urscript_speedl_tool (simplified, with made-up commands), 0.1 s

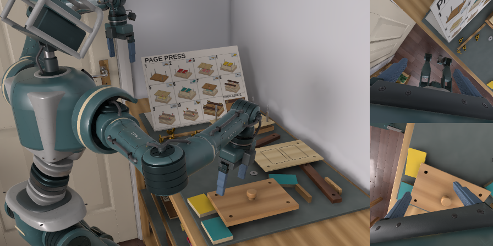R 103 612 905, -15 99 2, 60 8 79, 100. L -252 398 1444, 0 100 0, 73 0 -69, 110. Base. Camera 708, -2 43 90, 100 4 0

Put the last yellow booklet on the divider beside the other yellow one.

right: speedl(in_tool([0.090, -0.039, 0.020, 0.22, 0.19, -1.10]), a=5)
right: rq_move(23)
left: speedl(in_tool([0.000, 0.000, 0.000, 0.00, 0.00, 0.00]), a=5)
left: rq_move(0)
set_base([0.000, 0.000, 0.00])
